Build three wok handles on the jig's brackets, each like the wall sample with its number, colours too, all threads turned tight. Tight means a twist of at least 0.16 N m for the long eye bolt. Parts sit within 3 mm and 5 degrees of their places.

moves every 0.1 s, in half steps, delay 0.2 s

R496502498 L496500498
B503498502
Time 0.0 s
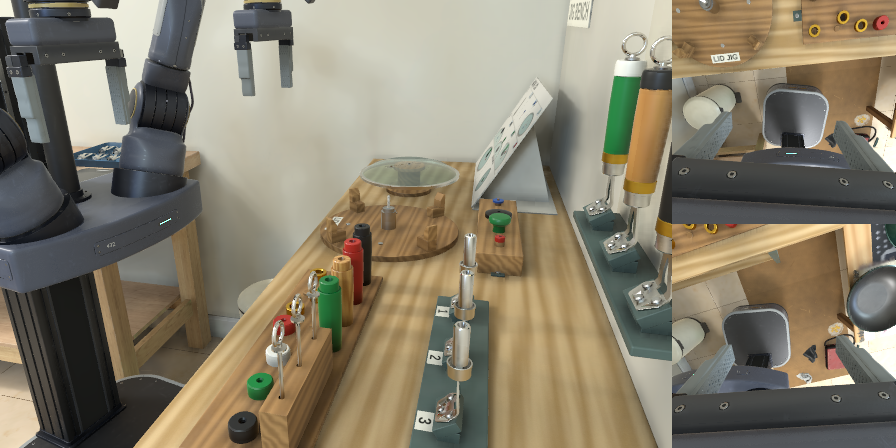C521 R420529412500600500454500411110e342463426 L470527484500600500455500411110e426463545

B510491506
B519483511
B529475516
R498504494 B538468520
B543463523
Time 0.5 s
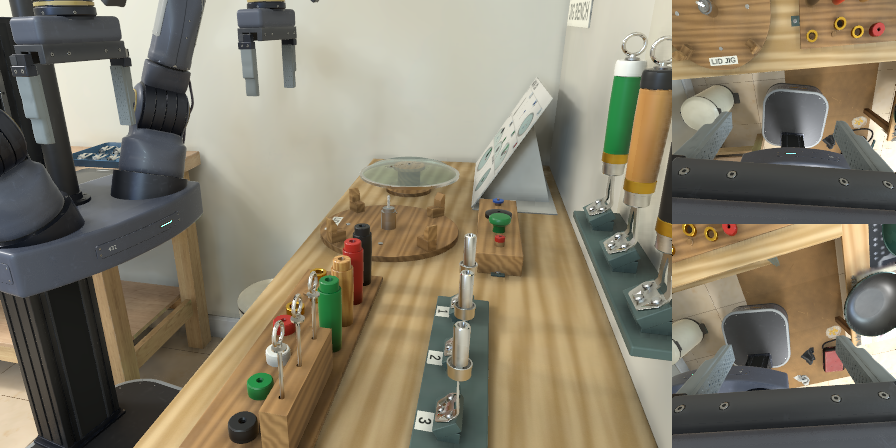C521 R424529409500600499456499410110e346463421 L472527482500600500456500410110e427463541

B547460527
B548459528
B548457525
B545458522
B541463524
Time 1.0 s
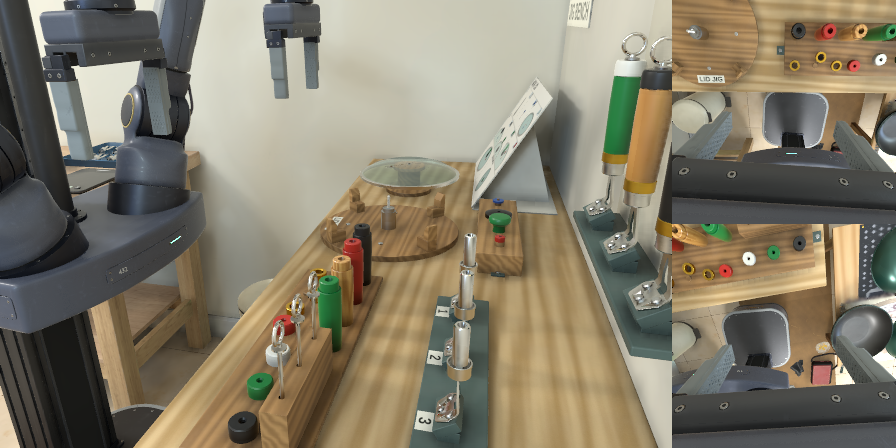C521 R443529387501600500464500407110e366463393 L484526464501600500465500406110e436463521

B534471521
B524481515
B516489509
B506496503
hold
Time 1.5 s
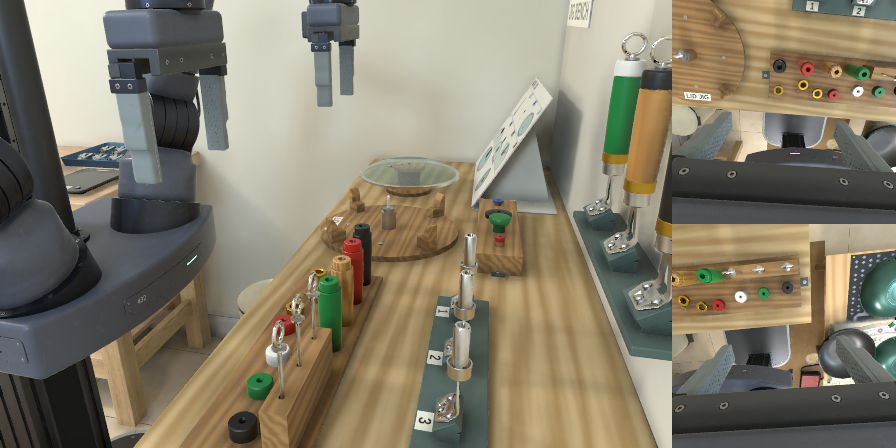C521 R465529368500600500472500404110e386463369 L500527448500600500472500404110e444463504

hold
hold
hold
hold
hold
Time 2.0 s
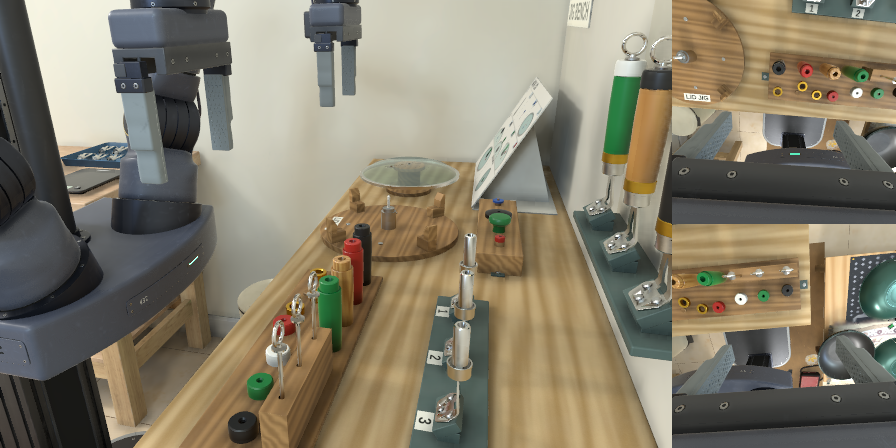C521 R465529368500600500472500404110e387463367 L501527448500600500472500404110e445463502

R498506506500498500460
R505526526500492498460
R512550549498486496460
R517568567498480494460
R519576575498476492460
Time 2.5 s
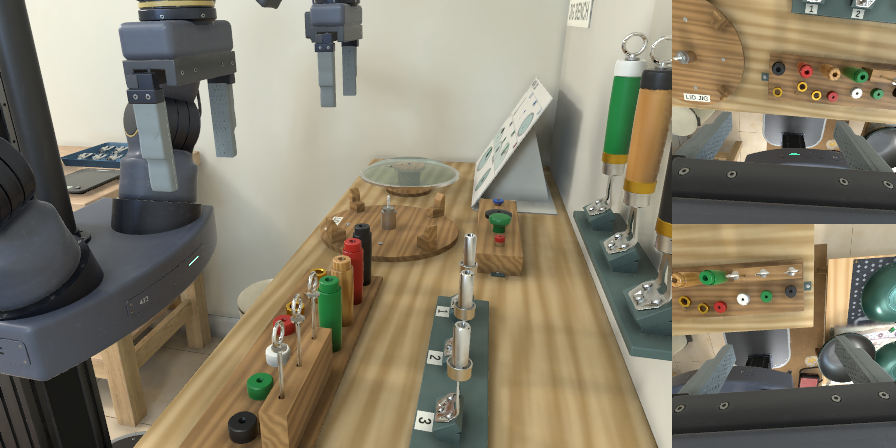C521 R466533371501600500476500403100e388463367 L501527448500600500472500404110e445463502

R519578577500474492464
R520580579500474492500
R520580579500474492500
R520580581500474490500
R520578579500476490500
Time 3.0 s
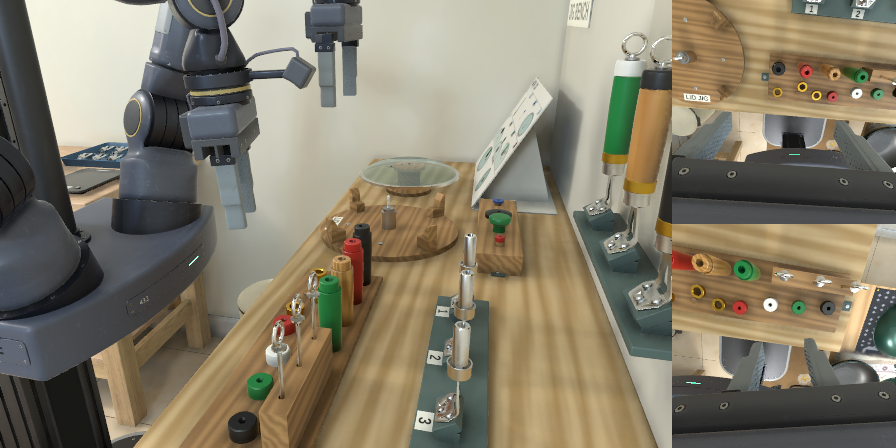C521 R472553391507600500498500400042e399464366 L501527448500600500472500404110e445463502

R518578579502476492500
R518580579502474492500
R520582579502474492500
R521580577502476492500
R519580573502476492500
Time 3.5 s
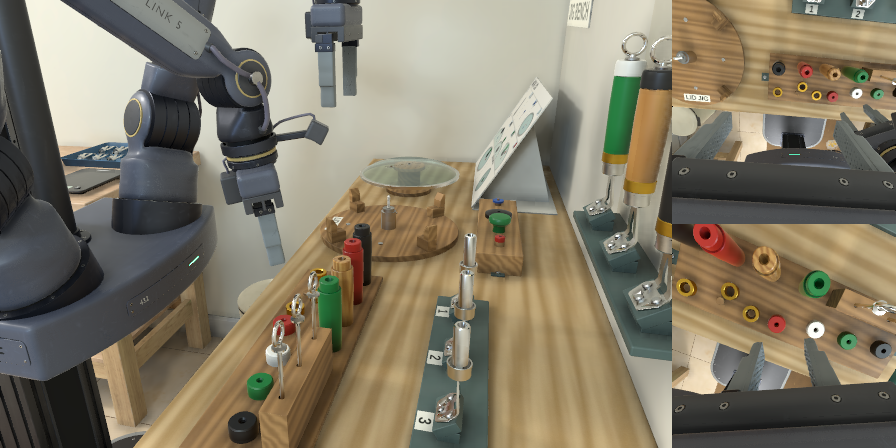C521 R478575412514599503522500402042e421468369 L501527448500600500472500404110e445463502

R512574551502478492500
R507568528502482494500
R502542510502490496500
hold
hold
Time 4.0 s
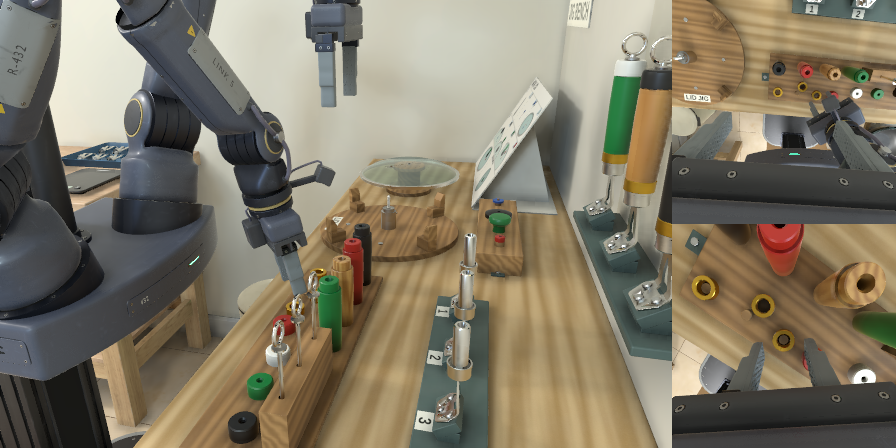C521 R481593426518598508539500408042e440476381 L501527448500600500472500404110e445463502

hold
R498518498
R498536498
R498544500e523516515
R498538500500500500460e519514513
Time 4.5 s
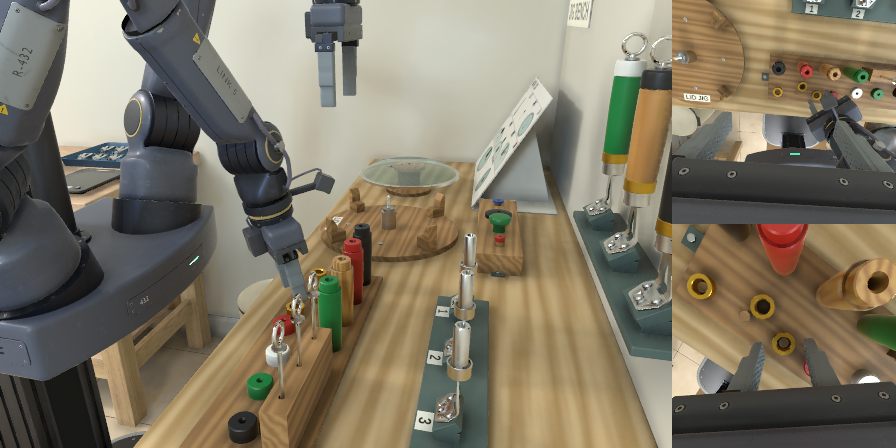C521 R482597426519598509540500409042e442477382 L501527448500600500472500404110e445463502

R498524500500500500460e510508508
R498510500500500498460e502502502
R498504500500500498461
hold
hold
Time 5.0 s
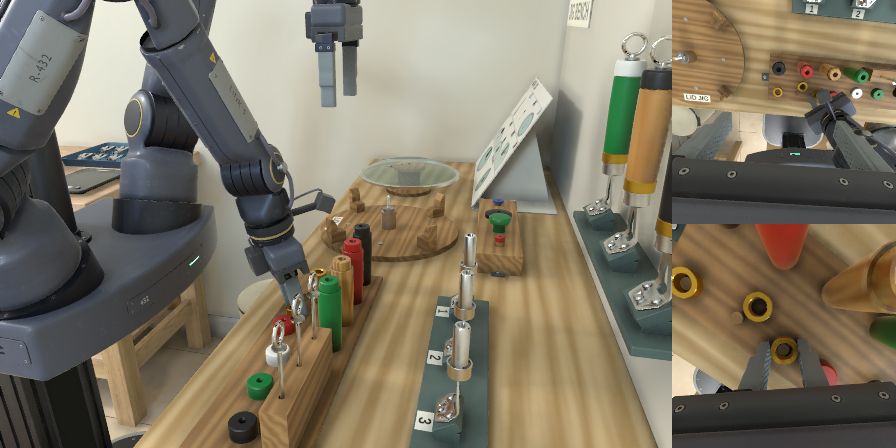C521 R482603426519598509541500409028e447481386 L501527448500600500472500404110e445463502

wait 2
R498470500 L507502530
R500436498 L515502561
R504414490 L518500579
R511408480 L520500583
R521416469 L522502583
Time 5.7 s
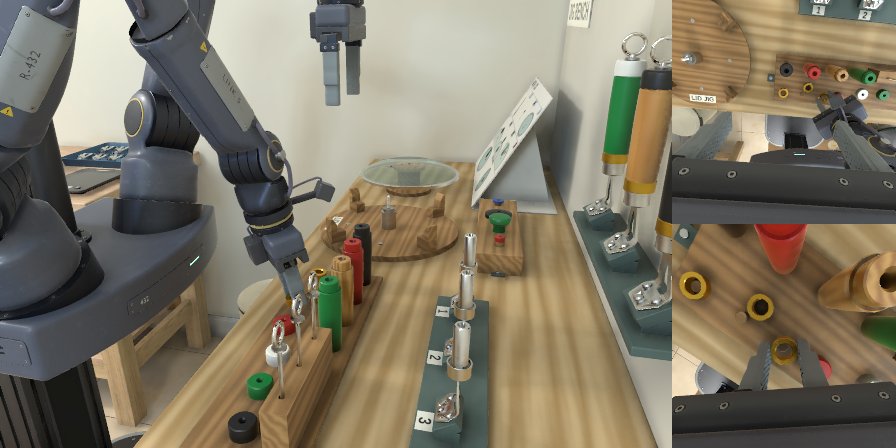C521 R482597426520598509540500409028e443478382 L503527454500600500472500404110e444463505

R532428455 L524502585
R540446446 L524502585
R547458438 L522502585
R549472434 L521502577
R549482434 L515500563
